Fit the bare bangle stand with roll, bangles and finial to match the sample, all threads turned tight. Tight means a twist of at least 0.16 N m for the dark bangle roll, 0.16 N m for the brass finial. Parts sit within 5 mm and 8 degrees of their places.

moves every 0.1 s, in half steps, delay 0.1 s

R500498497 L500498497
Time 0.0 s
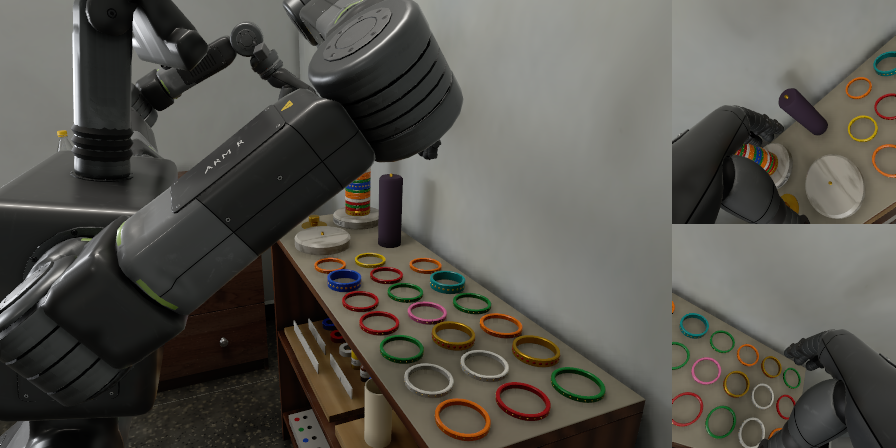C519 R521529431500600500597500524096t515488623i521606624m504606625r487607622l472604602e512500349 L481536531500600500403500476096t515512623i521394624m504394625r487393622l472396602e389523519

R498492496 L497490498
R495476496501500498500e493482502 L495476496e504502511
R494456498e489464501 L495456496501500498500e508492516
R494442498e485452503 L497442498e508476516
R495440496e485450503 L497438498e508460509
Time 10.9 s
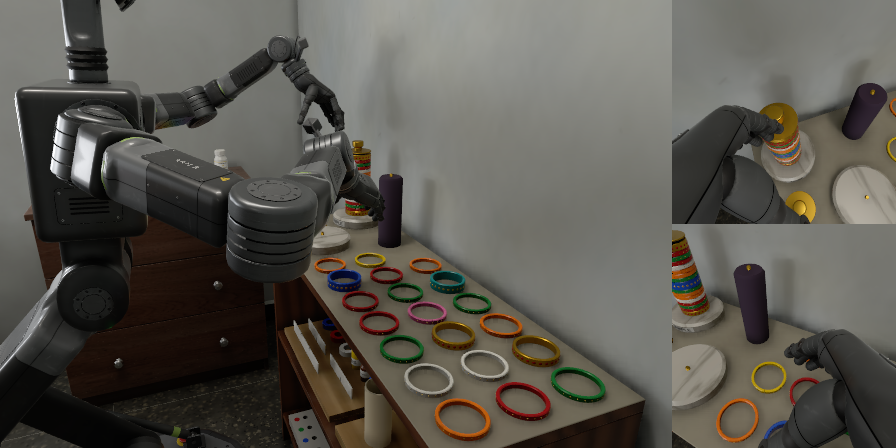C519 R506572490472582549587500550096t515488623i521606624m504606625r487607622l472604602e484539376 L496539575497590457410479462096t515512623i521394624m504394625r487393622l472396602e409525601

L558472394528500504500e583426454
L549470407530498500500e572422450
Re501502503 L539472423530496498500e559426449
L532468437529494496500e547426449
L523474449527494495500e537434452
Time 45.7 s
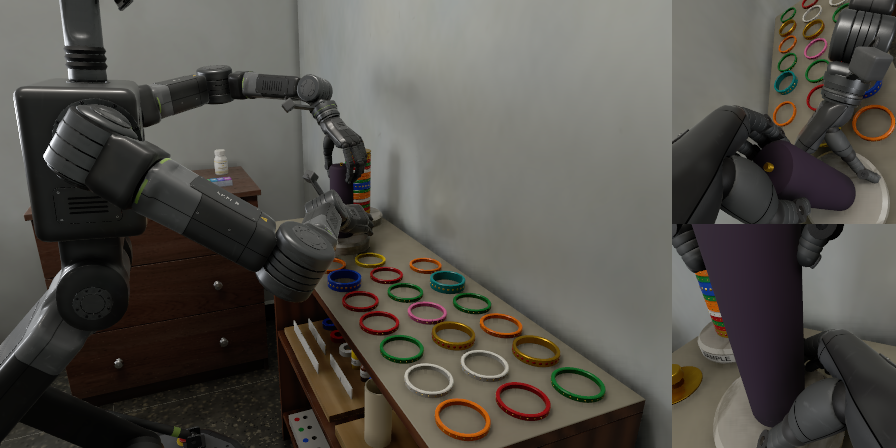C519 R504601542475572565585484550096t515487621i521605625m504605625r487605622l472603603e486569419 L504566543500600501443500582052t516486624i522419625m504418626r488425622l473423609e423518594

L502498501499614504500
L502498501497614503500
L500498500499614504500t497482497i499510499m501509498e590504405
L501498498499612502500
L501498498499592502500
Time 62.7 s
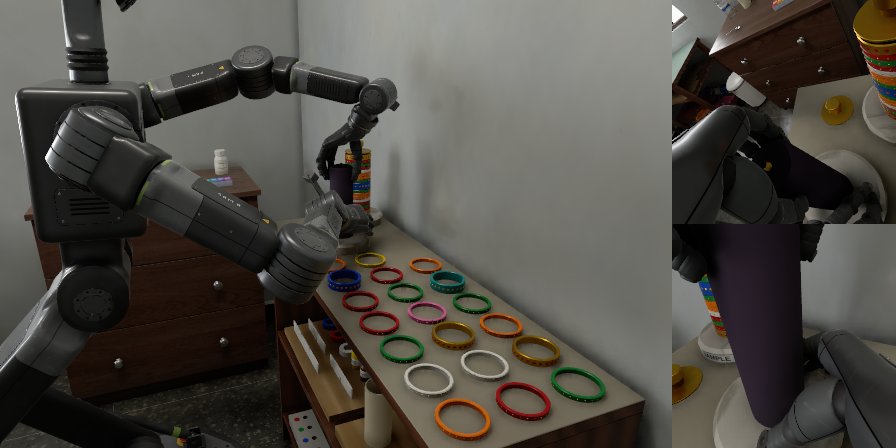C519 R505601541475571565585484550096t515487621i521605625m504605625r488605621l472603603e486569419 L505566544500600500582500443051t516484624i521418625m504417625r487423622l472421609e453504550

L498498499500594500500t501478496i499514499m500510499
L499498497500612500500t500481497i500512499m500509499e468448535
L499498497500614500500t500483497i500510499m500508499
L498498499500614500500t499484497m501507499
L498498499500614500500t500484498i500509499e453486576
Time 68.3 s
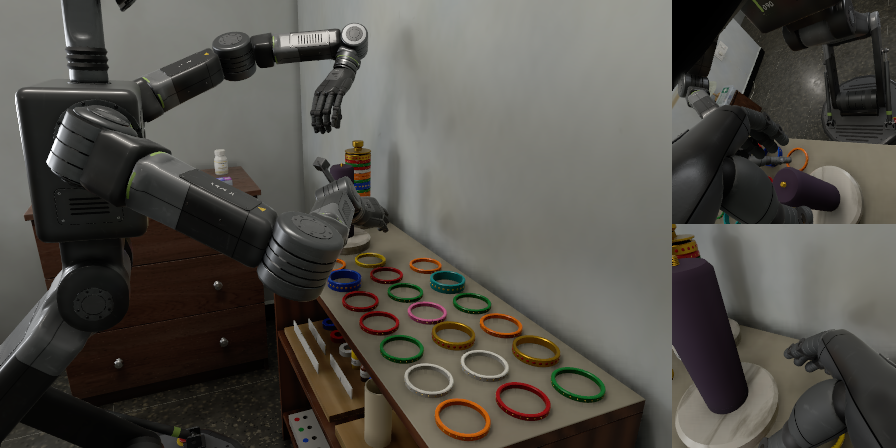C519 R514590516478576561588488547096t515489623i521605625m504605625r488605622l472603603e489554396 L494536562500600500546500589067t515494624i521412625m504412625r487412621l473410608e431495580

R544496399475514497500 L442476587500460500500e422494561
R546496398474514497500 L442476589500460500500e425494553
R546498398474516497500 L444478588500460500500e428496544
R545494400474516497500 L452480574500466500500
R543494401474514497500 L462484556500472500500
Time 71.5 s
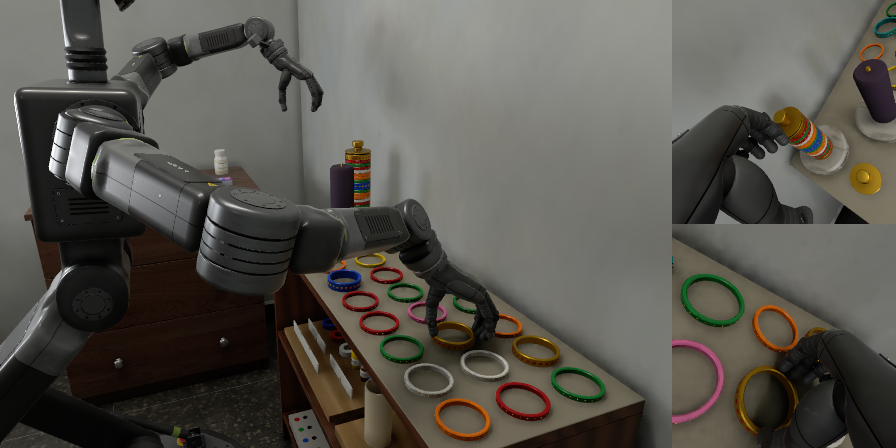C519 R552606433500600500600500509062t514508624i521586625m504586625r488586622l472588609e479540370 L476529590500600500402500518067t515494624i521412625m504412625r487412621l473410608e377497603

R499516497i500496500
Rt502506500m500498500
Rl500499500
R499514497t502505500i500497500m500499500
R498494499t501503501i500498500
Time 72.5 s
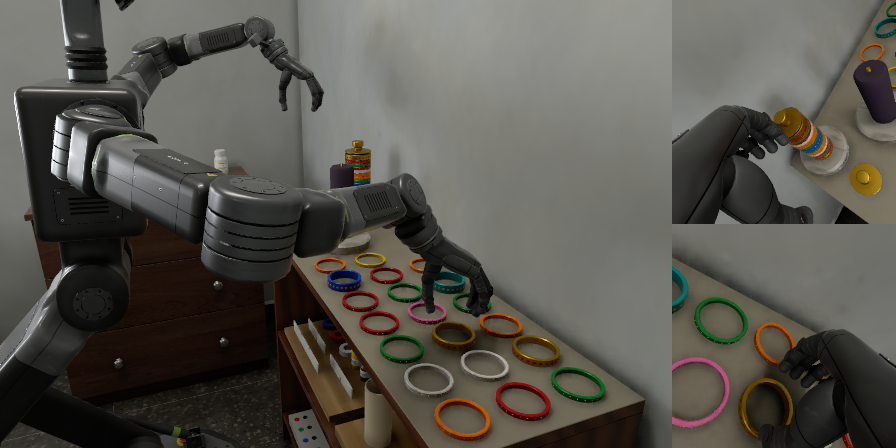C519 R548594441500600501599500512058t515511624i521584625m504585625r488583622l472585609e481536371 L476529590500600500402500518067t515494624i521412625m504412625r487412621l473410608e377497603

R459446594500490500500
R458448596500490500500
R458448596500490500500
R456446597500490500500
R457448595500488500500
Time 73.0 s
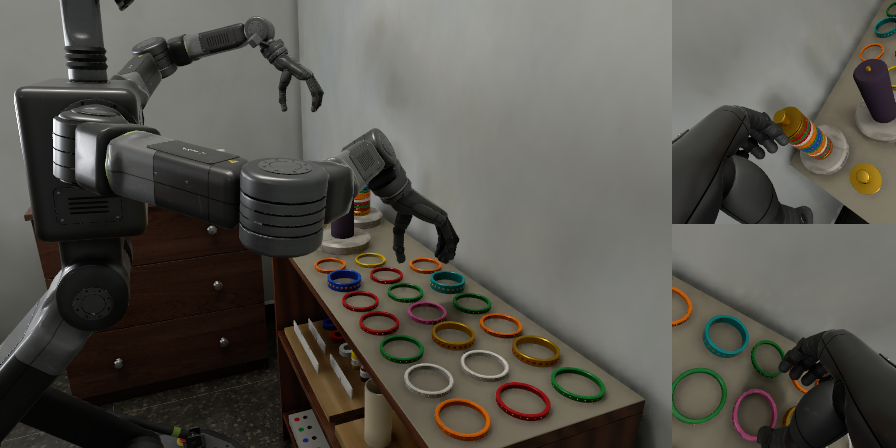C519 R538581464500600500598500520059t515510625i521584625m504584625r488584622l472586609e489533383 L476529590500600500402500518067t515494624i521412625m504412625r487412621l473410608e377497603

R457448595500488500500
R457448595500488500500
R457446595500490500500e529470579
R457446595500490500500
R457448595500490500500
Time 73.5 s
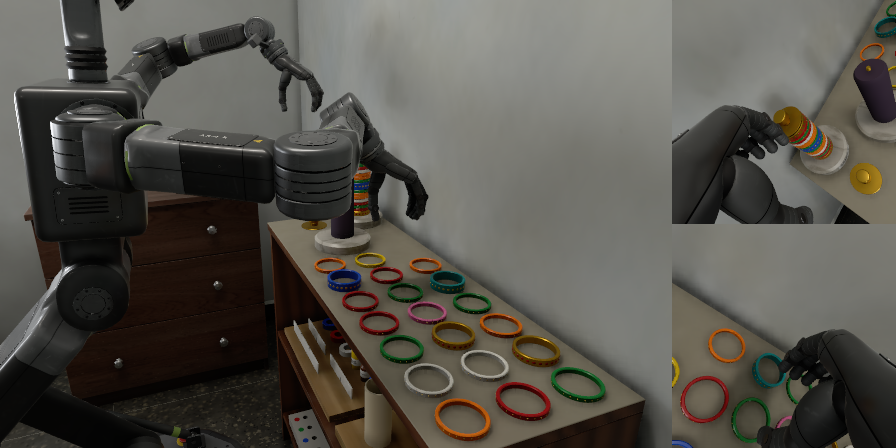C519 R528568488500600500596500529059t515510625i521584625m504584625r488584622l472586609e496528402 L476530590500600500402500518067t515494624i521412625m504412625r487412621l473410608e377497603

R457448595502490501500
R457448593502490501500
R458448591500490500500
R458450591500488500500
R456454597500488500500
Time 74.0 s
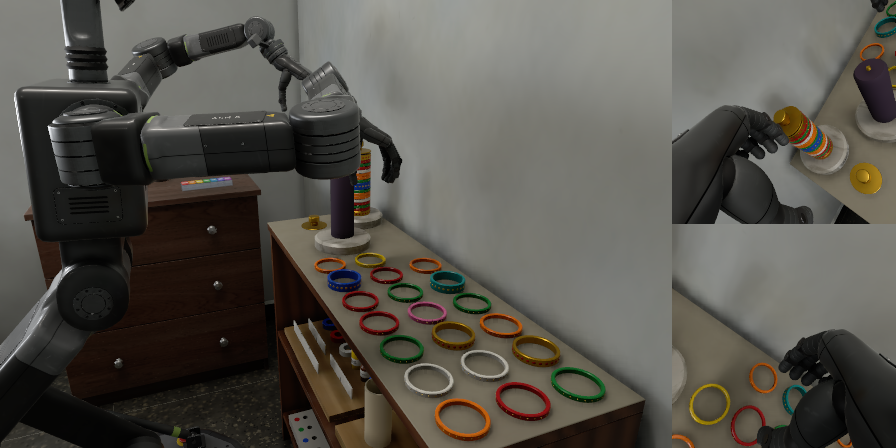C519 R518556512500600500593500538059t515510625i521584625m504584625r488584622l472586609e498520424 L476529590500600500402500518067t515494624i521412625m504412625r487412621l473410608e377497603

R455462599500490500500
R455474600500490500500
R455484599503490499500
R460492585503492499500
R468496563503494499500
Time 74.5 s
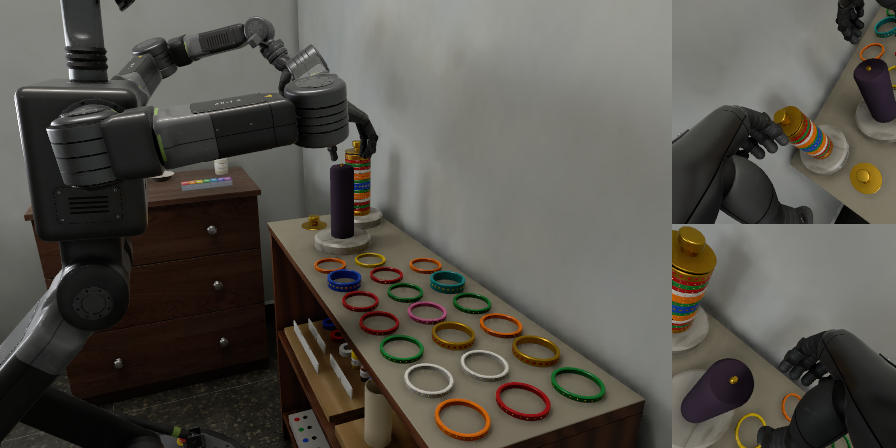C519 R507550537500600500589500546059t515510625i521584625m504584625r488584622l472586609e493515447 L476529591500600500402500518067t515494624i521412625m504412625r487412621l473410608e377497603

R482498536
R493498512
R498498499500500500500
hold
hold
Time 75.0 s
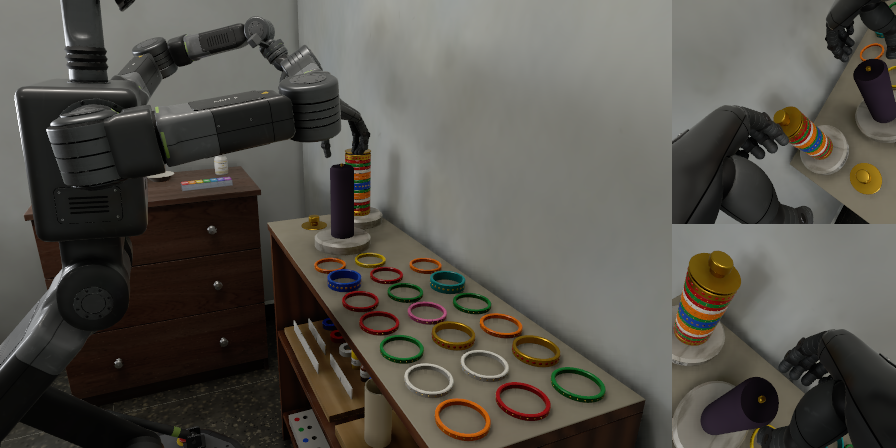C519 R505550542500600500588500547059t515510625i521584625m504584625r488584622l472586609e492515452 L476529590500600500402500518067t515494624i521412625m504412625r487412621l473410608e377497603

hold
hold
R500496496
hold
hold
hold
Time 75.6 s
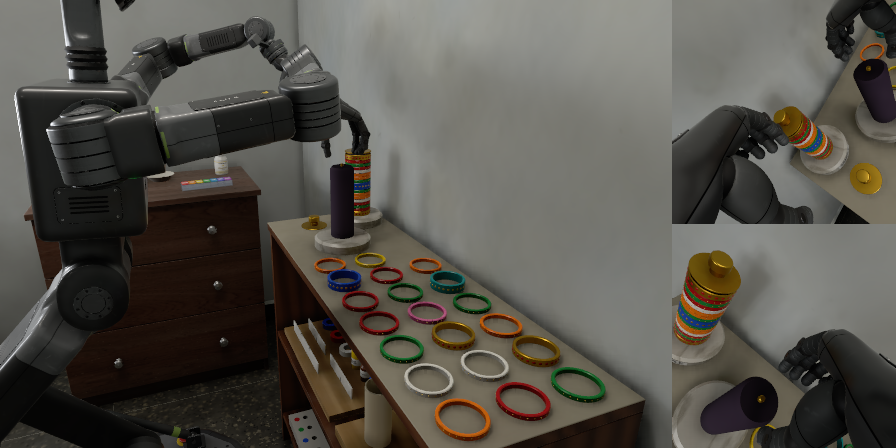C519 R505550542500600500588500547059t515510625i521584625m504584625r488584622l472586609e492515451 L476529590500600500402500518067t515494624i521412625m504412625r487412621l473410608e377497603

R510510472500502500500t500498500i500502500m500502500r500502500l500502500
R520522446500504500500t500493500i500507500m500507500r500508500l501504499e519522454
R532534418500508500500t500487500i500512500m500513500r500513500l501508497e526530429
R538538408502510501500t500488500i500512500m500512500r500512499l500509497e525530422
R544542399500512500500l500506498e521530408
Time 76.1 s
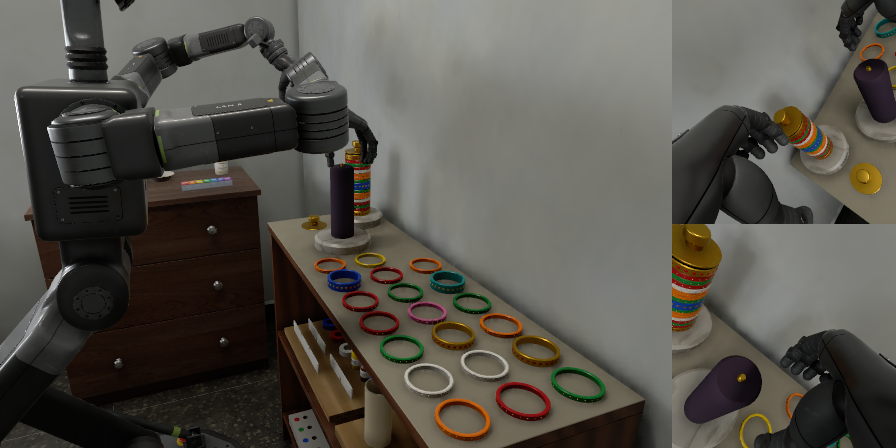C519 R511556529500600501590500543083t515498625i521596626m504596625r488596622l473595607e496520439 L476530590500600500402500518067t515494624i521412625m504412625r487412621l473410608e377497603

R541542400500510500500l500503499
R539540399500510500500r500501500l500502499
R539542399500510500500
R542544398499510502500
R542544398499510502500
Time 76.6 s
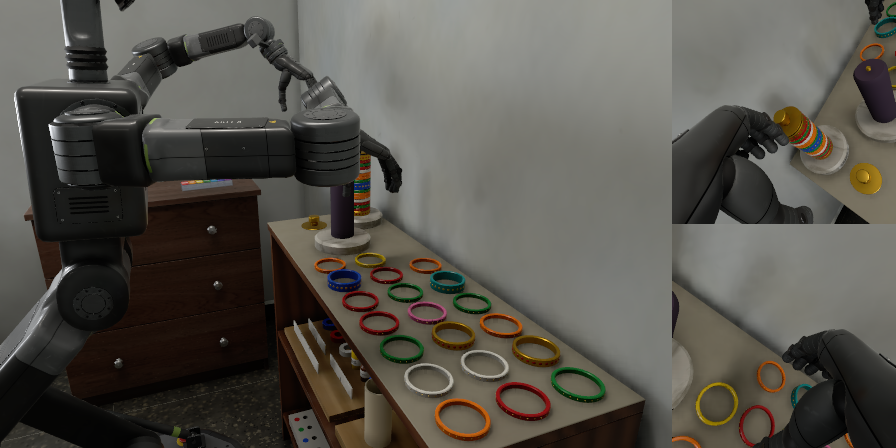C519 R521567504500600501594500535088t515495625i521599625m504598625r488599621l473598606e498526415 L476529590500600500402500518067t515494624i521412625m504412625r487412621l473410608e377497603

R544542397500510500500
R542542396500510500500
R542542398498510499500
R541542400498510499500
R541544400500512500500
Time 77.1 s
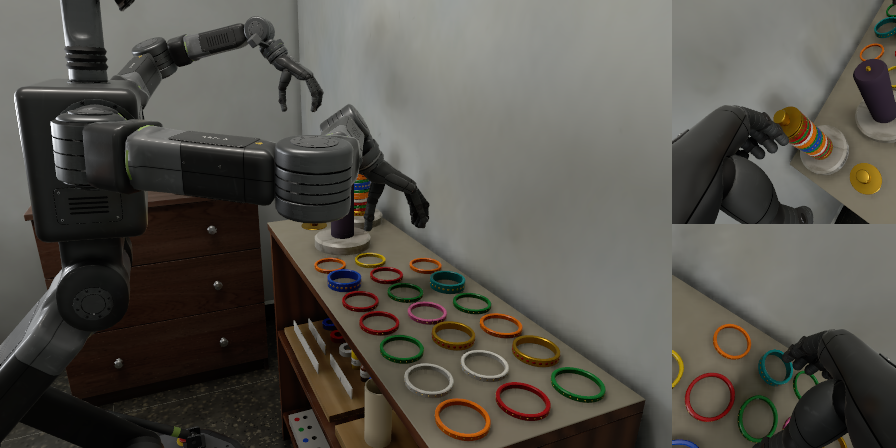C519 R532578479500600500596500526088t515495625i521599625m504598625r488599621l473598606e493531394 L476529590500600500402500518067t515494624i521412625m504412625r487412621l473410608e377497603

R542544398500512500500
R542542398500510500500
R544540399500510500500
R541542400500510500500
R540542402500510500500
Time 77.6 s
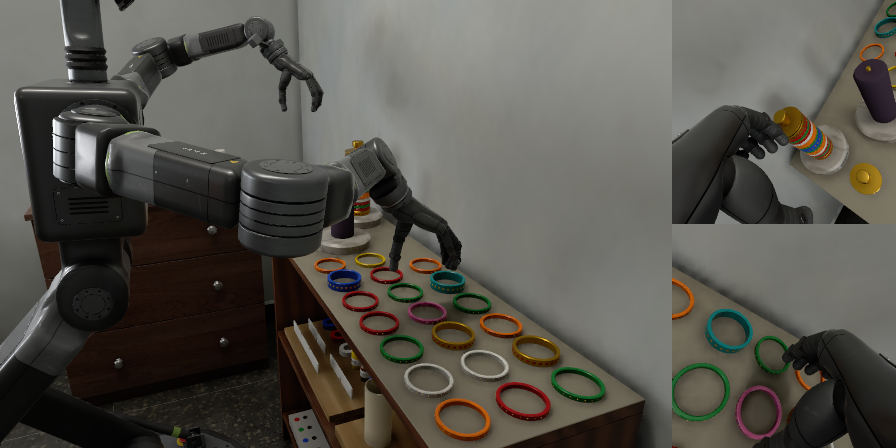C519 R543589455499600500598500517088t515495625i521599625m504598625r488599621l473598606e485535378 L476529590500600500402500518067t515494624i521412625m504412625r487412621l473410608e377497603

R541546400501512498500
R540544404501510498500
R532538420500508500500
R524528441500506500500
R512514468
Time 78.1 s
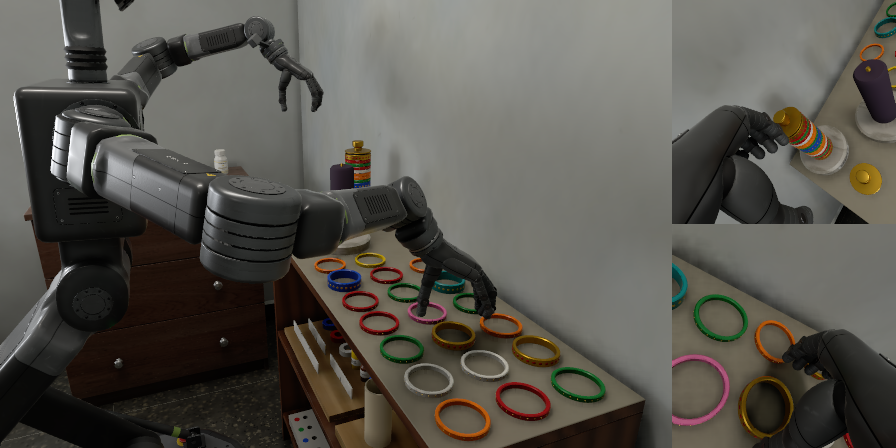C519 R552600434499600501600500510088t515495625i521599625m504598625r488599621l473598606e479537369 L476529590500600500402500518067t515494624i521412625m504412625r487412621l473410608e377497603

hold
hold
hold
R500498500
R500502500t500502500i500497500m500497500r500497500l500497501
R499520502t500508500i500492500m500492500r500491500l500492503
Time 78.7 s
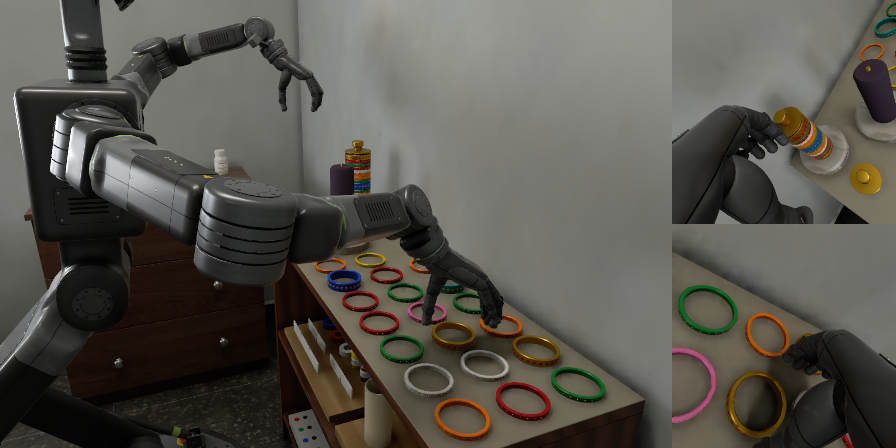C519 R552600432500600500600500509088t515495625i521599625m504598625r488599621l473597606e479537369 L476529590500600500402500518067t515494624i521412625m504412625r487412621l473410608e377497603

R497538503t500511500i500488500m500488500r500487500l500492503
R497540503t500510500i500489500m500489500r500489500l499495501
R497532501t500503500i500495500m500495500r500495500l499499500
R498516499t500499500i501500500m500501500r500497500l499500499
R498510499t501509500i500497500m500499500r500496500l499500499
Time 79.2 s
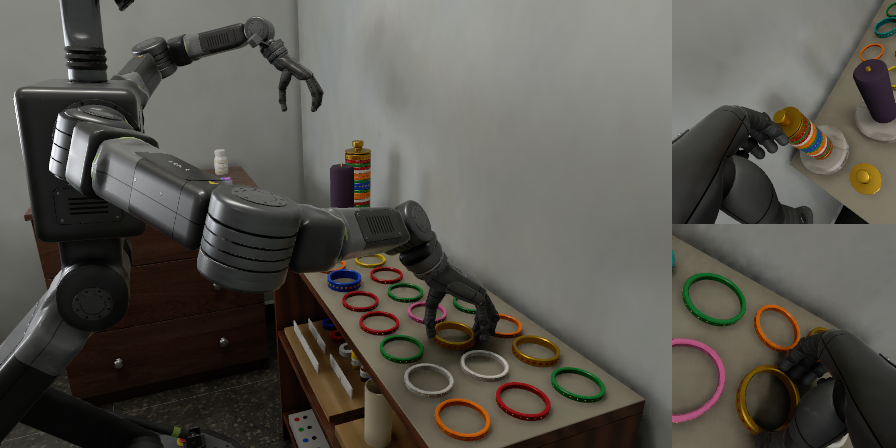C519 R552608433500600500600500509067t515504625i521587625m504586625r488585621l473583611e479540370 L476529590500600500402500518067t515494624i521412625m504412625r487412621l473410608e377497603

Rt501510500i500495500l499501498
Rt501511500i499494500m500497500l499501498
Rt500511500i499492500m500496500r500498500l500500498
R498494499t500513500i500491500
R497472501t501514500i500490500
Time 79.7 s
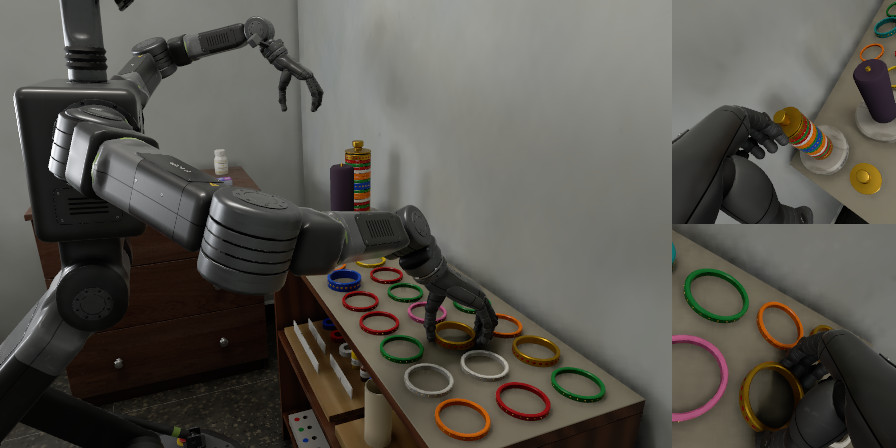C519 R552609433500600500600500509065t515506625i521587625m504585625r488581621l473582609e479540370 L476529590500600500402500518067t515494624i521412625m504412625r487412621l473410608e377497603

R496444505t501515499m500496499
R488424527500498500500t501516499i499489500m500495499
R477422551500496500500t501517499i499488500
R466430575500492500500t501518499
R461440590500490500500t501519498i500487499m501494499e528482534
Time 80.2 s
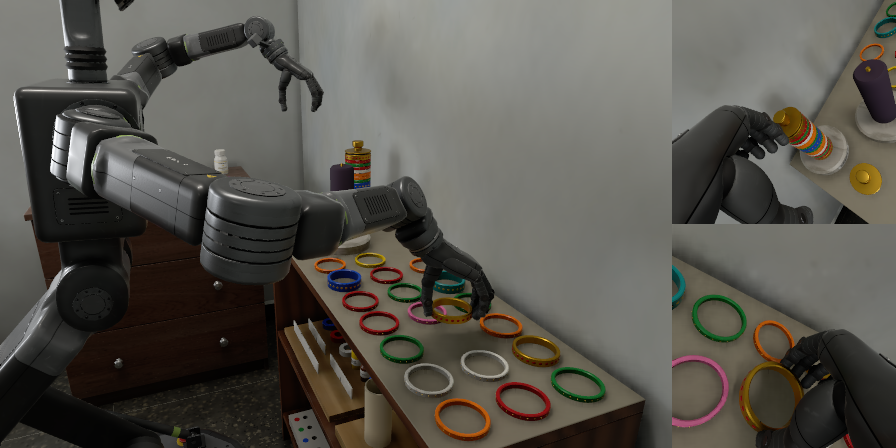C519 R549595439500600500599500511064t515507625i521587626m504585625r488580621l473582609e481536372 L476529590500600500402500518067t515494624i521412625m504412625r487412621l473410608e377497603

R458446596500488500500
R458448597500488500500
R457446595500490500500
R457448595500490500500t501517499i499489500m500495500
R457448595500490500500t501515500i499490500m500496500
